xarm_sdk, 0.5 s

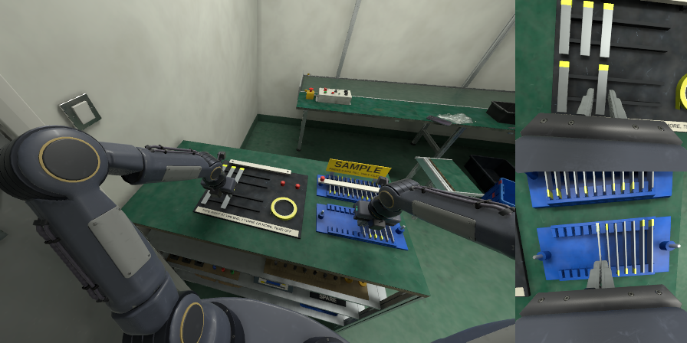R 466 -245 60, 24 0 -97, 2 -100 0, 2. L 479 253 57, 34 -1 -94, -3 -100 0, 27. Base. Camera 52 20 636, 69 17 -70, 24 -97 0
right.set_servo_cartesian([466.3, -245.2, 60.3, 179.8, -14.1, 1.0])
right.set_gripper_position(14)
left.set_servo_cartesian([479.5, 253.1, 57.1, 179.9, -19.7, -1.8])
left.set_gripper_position(207)
base.move(0.0, 0.0, 0.0)

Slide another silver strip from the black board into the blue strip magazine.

right.set_servo_cartesian([472.4, -245.3, 37.8, 179.8, -14.0, 1.0])
right.set_gripper_position(0)
left.set_servo_cartesian([479.5, 252.3, 52.4, 180.0, -19.9, -1.8])
